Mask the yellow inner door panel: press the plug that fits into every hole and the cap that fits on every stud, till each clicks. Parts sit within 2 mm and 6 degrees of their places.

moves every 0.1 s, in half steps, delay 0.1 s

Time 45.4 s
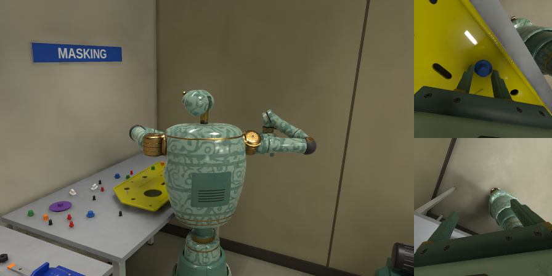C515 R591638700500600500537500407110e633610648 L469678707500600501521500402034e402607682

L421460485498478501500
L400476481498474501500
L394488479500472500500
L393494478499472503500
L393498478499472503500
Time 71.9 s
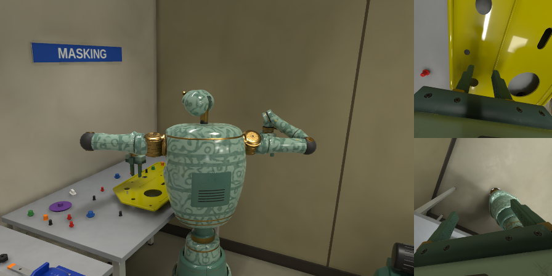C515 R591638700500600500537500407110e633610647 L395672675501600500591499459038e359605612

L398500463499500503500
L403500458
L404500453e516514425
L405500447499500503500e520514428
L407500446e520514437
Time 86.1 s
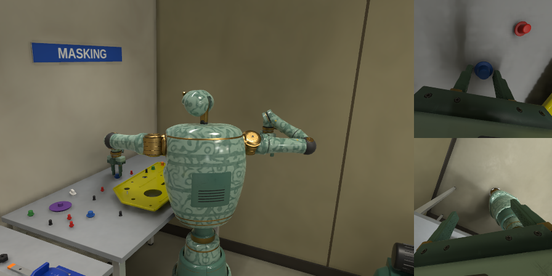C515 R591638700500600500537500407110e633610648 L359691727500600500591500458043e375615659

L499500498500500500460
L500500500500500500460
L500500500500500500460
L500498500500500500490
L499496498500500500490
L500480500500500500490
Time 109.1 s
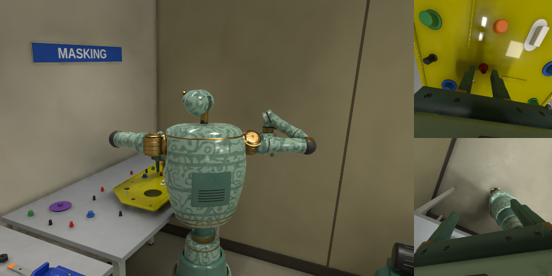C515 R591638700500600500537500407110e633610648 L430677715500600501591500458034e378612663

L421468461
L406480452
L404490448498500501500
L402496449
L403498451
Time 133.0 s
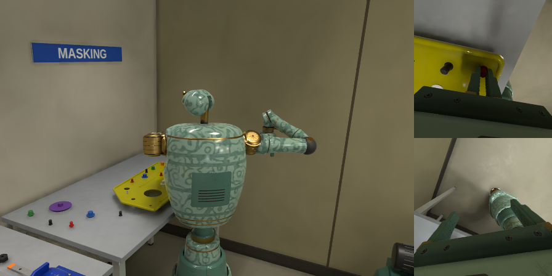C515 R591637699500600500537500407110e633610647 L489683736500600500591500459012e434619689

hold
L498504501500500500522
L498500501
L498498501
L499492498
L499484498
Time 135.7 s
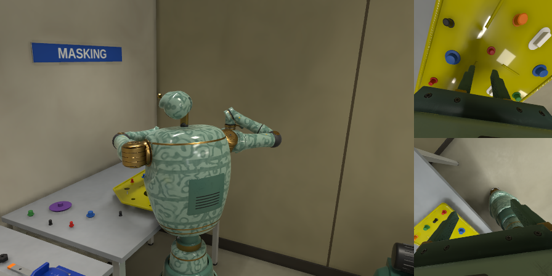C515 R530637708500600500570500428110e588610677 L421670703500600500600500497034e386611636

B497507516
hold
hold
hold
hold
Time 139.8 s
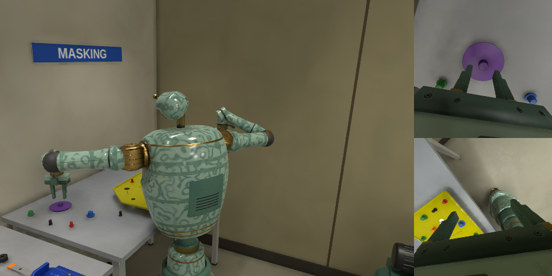C515 R524638708500600500573500431110e585610678 L314685622500600500600500501043e344612558

L502530498
L502522498
L500516498
L500510500
hold
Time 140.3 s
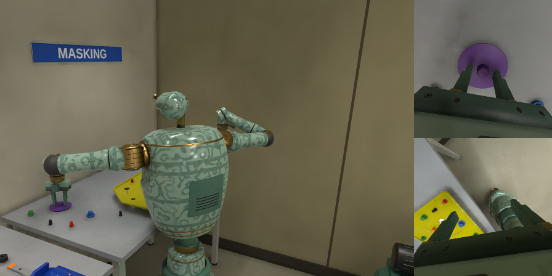C515 R524638708500600500573500431110e585610678 L314692621500600500600500501043e344614559

hold
L500498498500500500460
L500500498500500500460
L500500500500500500465
hold
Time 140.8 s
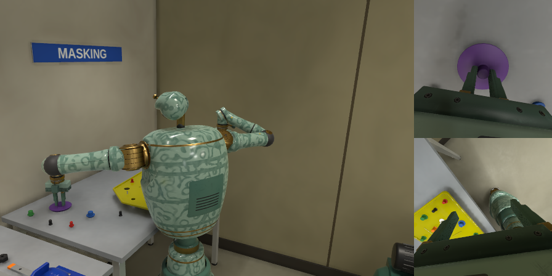C515 R524638708500600500573500431110e585610678 L314692621500600500600500501024e344614559

L500496500
L500476500
L502450500
L516424502
L535412506500500500500
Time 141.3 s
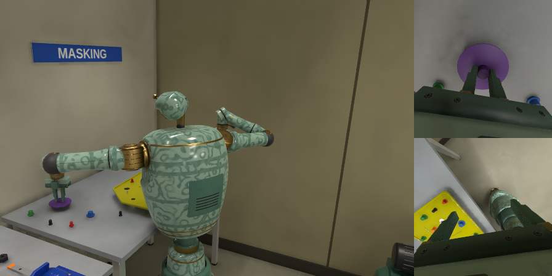C515 R524638708500600500573500431110e585610678 L315682622500600500600500501024e344610556

L561424510
L586444515
L600466518
L607482519
L607492519
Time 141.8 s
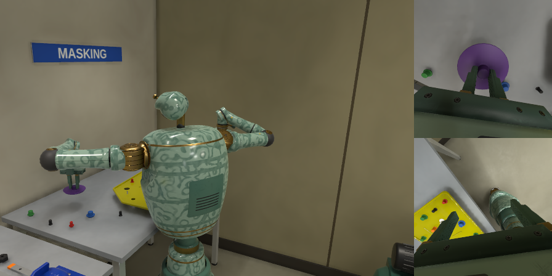C515 R524638708500600500573500431110e585610679 L338669626499600500600501501024e344606553

L609496521
L609498521
L609498519
L609500519
L609500519
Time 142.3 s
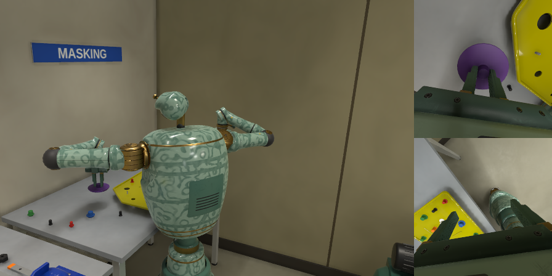C515 R524638708500600500573500431110e585610679 L368668632499600500600500501024e344608563

L607498519
L609498519
L607500519
L607500519
L607500521
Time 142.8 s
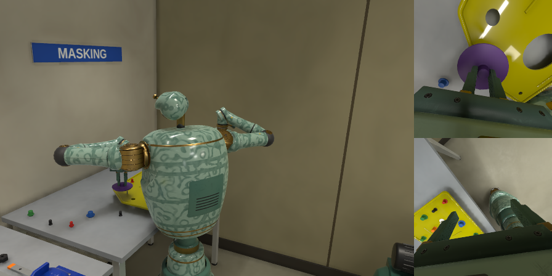C515 R524638708500600500573500431110e585610679 L397668637499600500600501501024e347611585

L607502519500500498500
L607506519
L600510518
L582514514
L557514510
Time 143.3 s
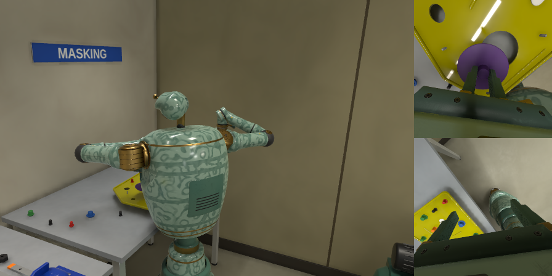C515 R524638708500600500573500431110e585610679 L424671642499600500600501501024e360617609

L531508505
hold
hold
hold
L502512520
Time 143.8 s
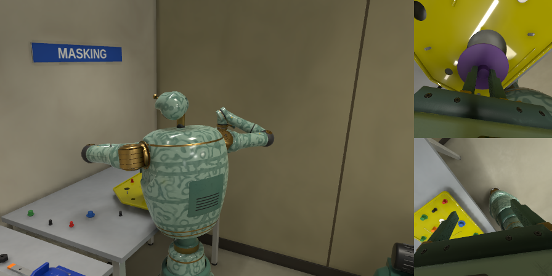C515 R524638708500600500573500431110e585610678 L428672643500600500600500501024e362618612

L504526538
L503534534
L502536522
L501530510
L500522500
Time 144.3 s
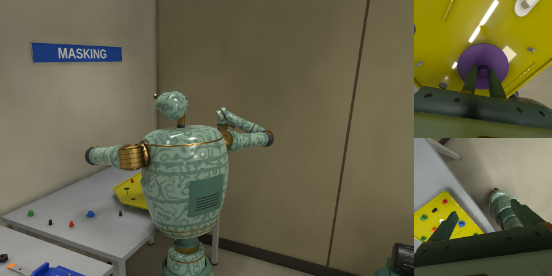C515 R524638708500600500573500431110e585610678 L429681650500600500600500501024e365623615

L500516498
L500514500
L500510500
L500512500
L500514500
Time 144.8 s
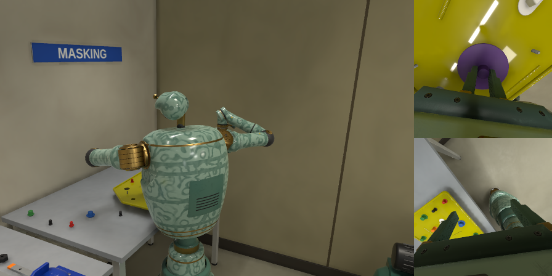C515 R524637708500600500573500431110e585610678 L429683650500600500600500501024e366624614

hold
hold
L500506500500500500513
L500500500
L500494500
L500490498
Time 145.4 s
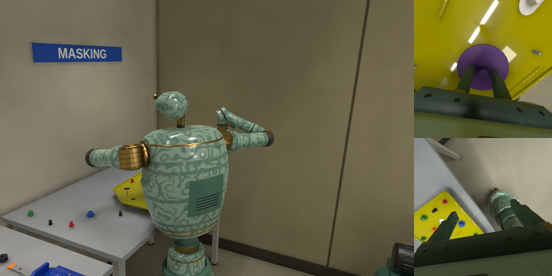C515 R524638708500600500573500431110e585610678 L429683650500600500600500501037e366624614

L500476498
L491458495
L464454480500500500497
L435462458
L420476446
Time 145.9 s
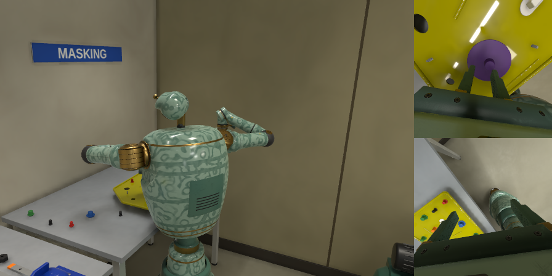C515 R524638708500600500573500431110e585610678 L421674646500600501600500501034e359618608

L414488445
L414494445
L414498443
L414500443
L414500443
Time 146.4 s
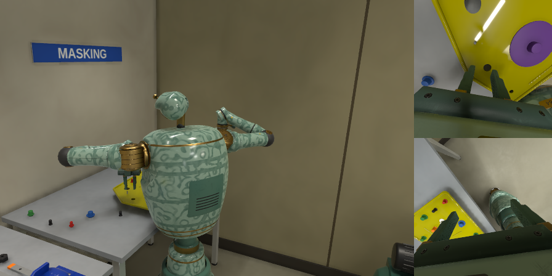C515 R524638708500600500573500431110e585610678 L398672630501600501600499501034e346613578

L412500443
L412500445
L414500445498500502500
L414500445
L412500445
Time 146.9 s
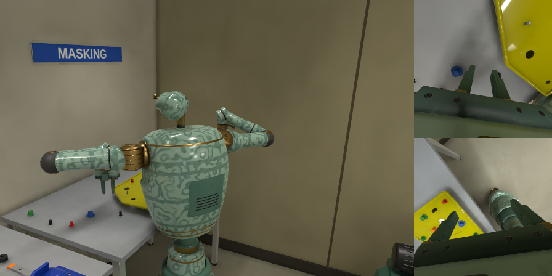C515 R524638708500600500573500431110e585610678 L373672615501600500600499501034e346608548

L412500443
L412500445
L412500445
L412500445
L414500445
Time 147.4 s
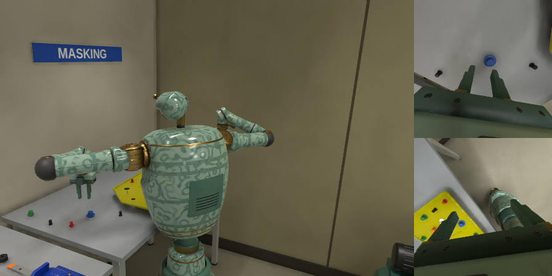C515 R524638708500600500573500431110e585610678 L349672599501600500600499501034e353606527

L414502445
L414508445
L416520446
L418528450
L438530460
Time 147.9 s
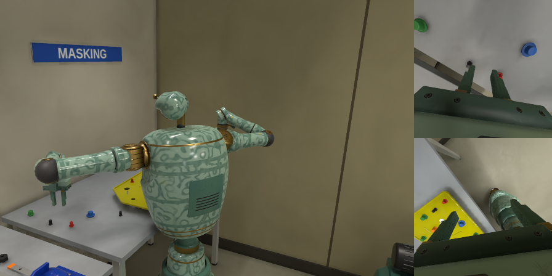C515 R524638708500600500573500431110e585610678 L326676584501600500600499501034e357605520

L459528474
L481518488
hold
L500500500500500502500
hold
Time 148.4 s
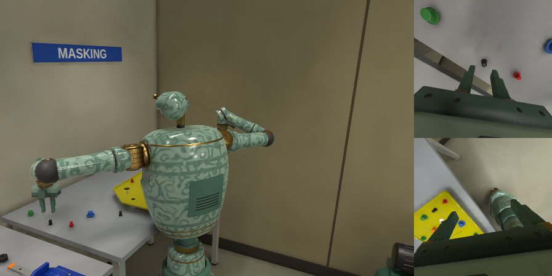C515 R524638708500600500573500431110e585610678 L320680580500600500600500501034e357606520

L502502500
L504516500
L506534499
L504542500
L502540500
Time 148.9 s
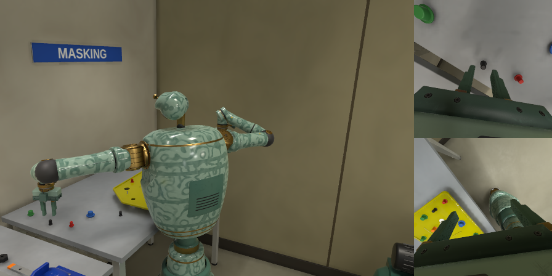C515 R524638708500600500573500431110e585610678 L321687580500600500600500501034e356607522

L502532498
L502522498
L502516500
L500510500
L500504500
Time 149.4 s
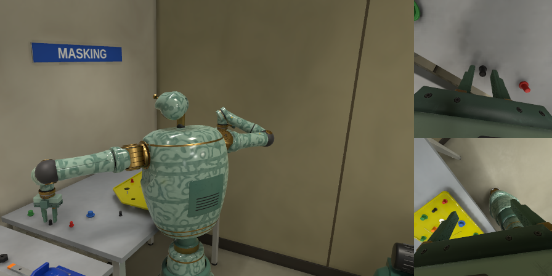C515 R524638708500600500573500431110e585610678 L321693580500600500600500501034e355608523

hold
L500500500
L500500500500500500466
hold
hold
hold
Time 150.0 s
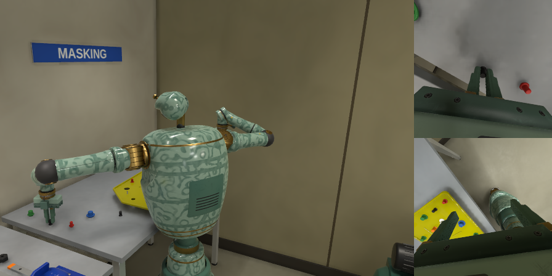C515 R524638708500600500573500431110e585610678 L321693580500600500600500501012e355608523

L500496500
L500478500
L502454500
L511432507
L520418516
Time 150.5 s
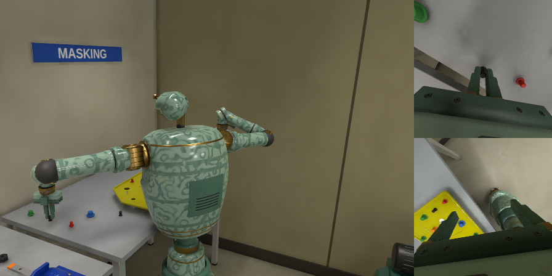C515 R524637708500600500573500431110e585610678 L322684581500600500600500501012e357606520

L540426534
L559446550
L571466561
L577480562
L579490564
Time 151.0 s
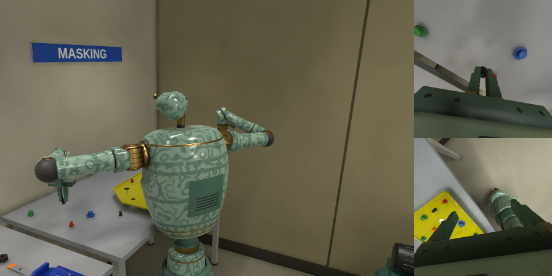C515 R524638708500600500573500431110e585610679 L338670595500600500600500501012e355606524

L579496564e471502551
L577498566e470496561
L577498566e473502565
L579500564e475510573
L579500564e476504579
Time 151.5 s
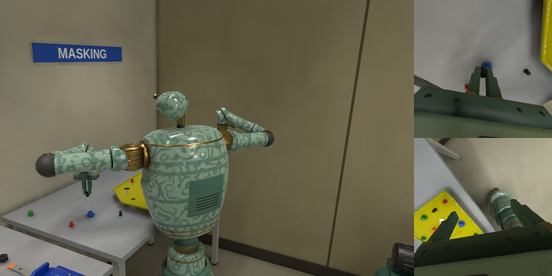C515 R524637708500600500573500431110e585609678 L359670613499600500600501501012e347607541

L577500564e481508590
L577500564e488512596
L577502564e492510595
L577504562
L577508564
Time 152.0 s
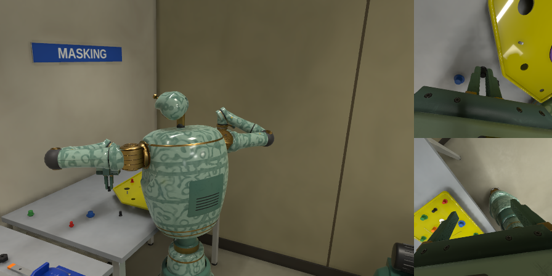C515 R524638708500600500573500431110e585610679 L381670631499600500600501501012e344609569

L573514561502500498500
L557516548
L540514534
L520508516
hold
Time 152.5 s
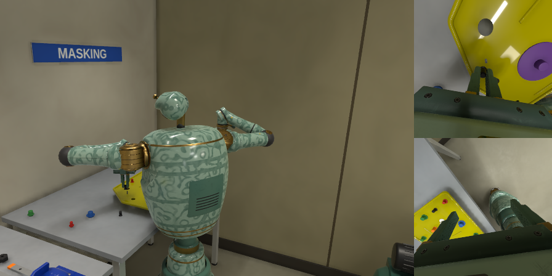C515 R524638708500600500573500431110e585610679 L394674643500600500600500501012e348614587

L500500500
hold
L500500500
L500502502
L501506506
L503508508
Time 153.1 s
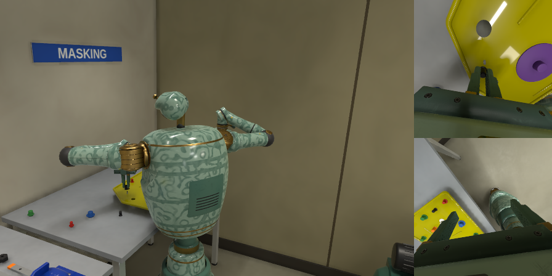C515 R524638708500600500573500431110e585610678 L394674643500600500600500501012e348614587

L503506506
L501506506
L501506506
L502508504
L502510500
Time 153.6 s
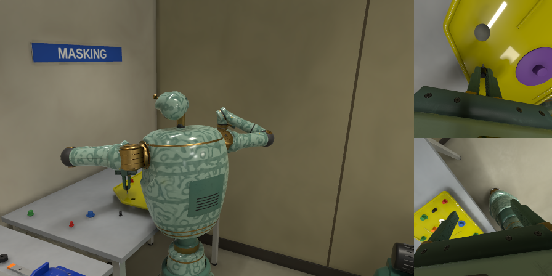C515 R524638708500600500573500431110e585610678 L395677645500600500600500501012e349615589

L500510498
L500508498
L500510500
L500510500
L500510500
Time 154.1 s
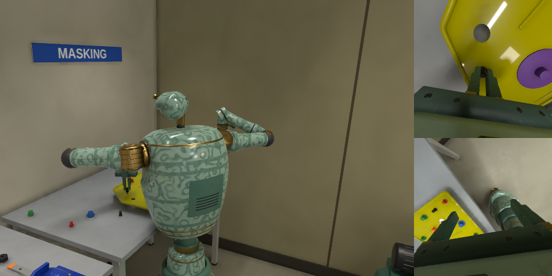C515 R524638708500600500573500431110e585610678 L395680645500600500600500501012e349617589

L500510500
L502510500
L502508500
L500508498
L500512498
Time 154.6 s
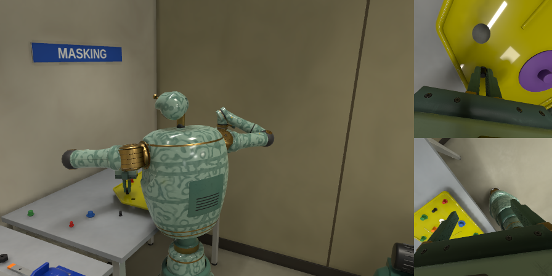C515 R524637708500600500573500431110e585610678 L395682645500600500600500501012e349618589

hold
hold
L500504498498500498527
L500500498
hold
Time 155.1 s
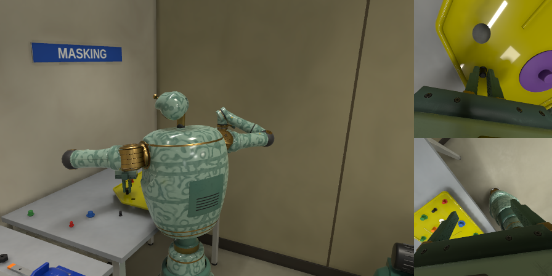C515 R524638708500600500573500431110e585610678 L395682645500600499600500501039e349618589

L500492500
L498476498
L489460495
L460460482
L430468469
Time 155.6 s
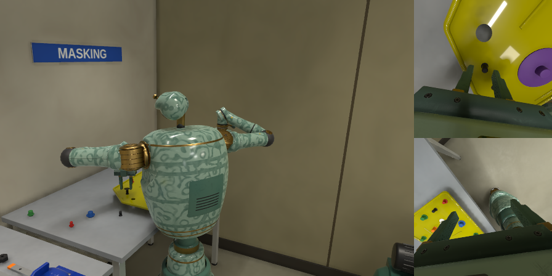C515 R524638708500600500573500431110e585610679 L391675643500600500600500501039e347614585

L414478463
L407488459500500502500
L407494459
L408498461
L410500461
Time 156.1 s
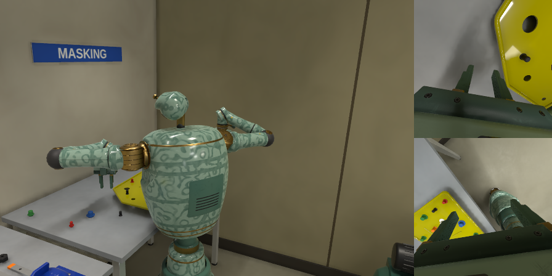C515 R524638708500600500573500431110e585610678 L366672633500600500600500501039e344609563

L409500459
L407500459
L407500459
L408498461
L408498461
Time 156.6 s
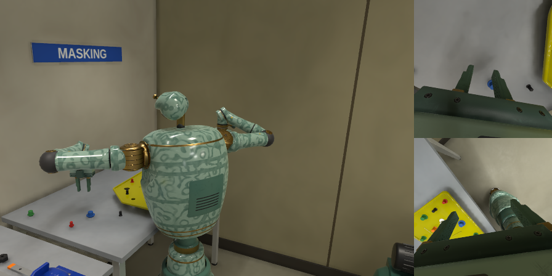C515 R524638708500600500573500431110e585610678 L340672621501600500600499501039e345607549

L407500459
L407500459
L410500461
L410500461
L408504461
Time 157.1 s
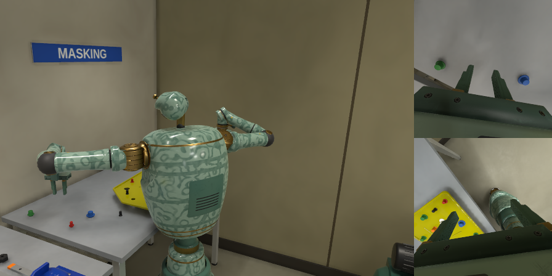C515 R524638708500600500573500431110e585610678 L314672610501600500600499501039e346607545

L408510463
L410520463
L416528464
L435532473
L458528482
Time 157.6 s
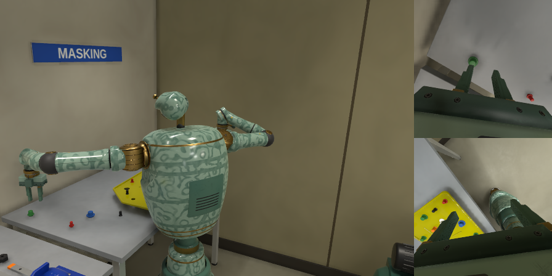C515 R524637708500600500573500431110e585610678 L291678600501600500600499501039e345610552

L481518492
L494506501
hold
hold
L500514500
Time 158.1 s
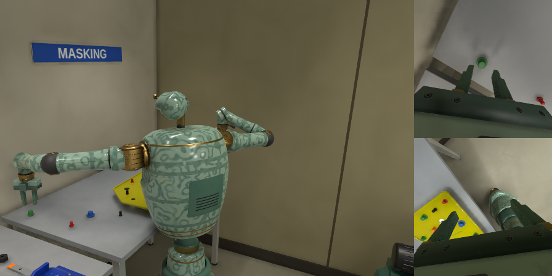C515 R524638708500600500573500431110e585610678 L289680599500600500600500501039e345611555

L498528498
L496534498
L498532500
L500528500
L502522500
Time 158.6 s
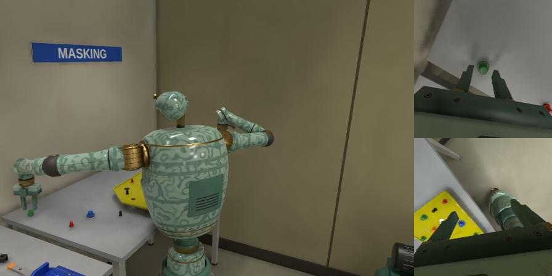C515 R524638708500600500573500431110e585610679 L288689599500600500600500501039e345615557

L500516498
L500510498
L500504500
hold
hold
L500500500500500500461
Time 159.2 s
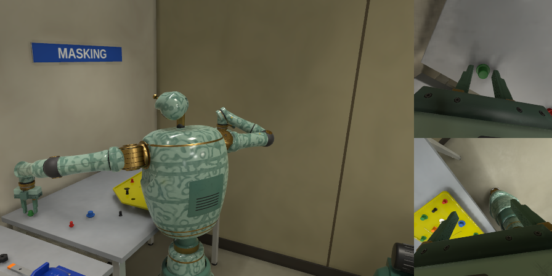C515 R524638708500600500573500431110e585610678 L288691599500600500600500501039e345616558

hold
hold
hold
L502496498
L502482498
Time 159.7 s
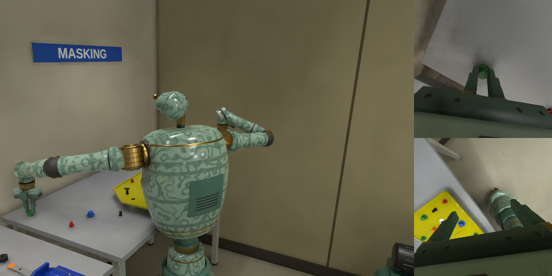C515 R524638708500600500573500431110e585610678 L288691599500600500600500501019e345616558

L504466500
L517450494e500466466
L535438490
L535426488
L525420491
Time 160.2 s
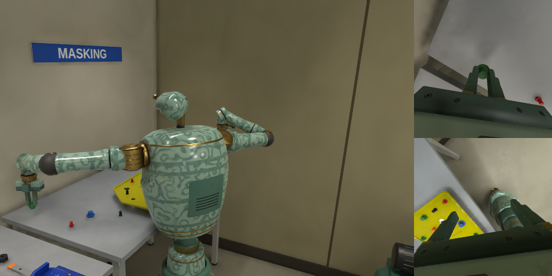C515 R524638708500600500573500431110e585610679 L294677597499600500600501501019e345608547

L518434496
L512454497
L506476497
hold
hold
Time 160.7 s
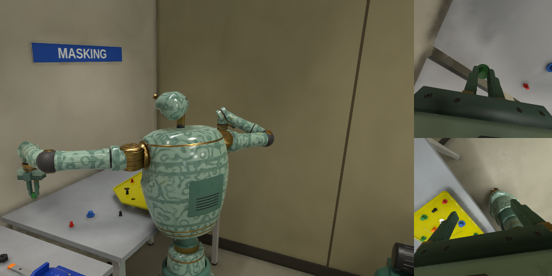C515 R524638708500600500573500431110e585610679 L296666596500600500600500501019e346605544

hold
B499500500
B491501500
B477501499
B463502498
B453502498
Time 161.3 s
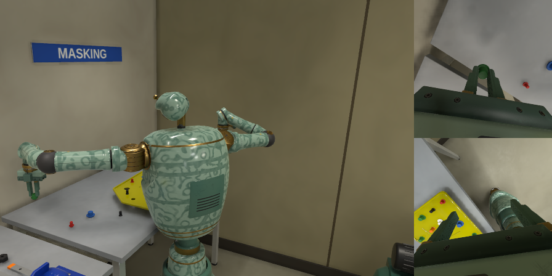C515 R528638702501600499572499431110e590610670 L300667592500600499600500501019e351605536

B448502498
B449503498
B455502498
B466501498
B480501499
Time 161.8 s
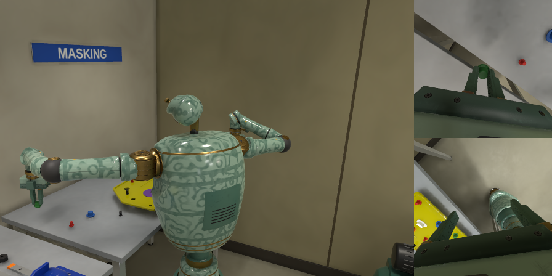C515 R544637679500600500572500431110e605610649 L315666570500600500600500500019e365605516

hold
hold
hold
hold
hold
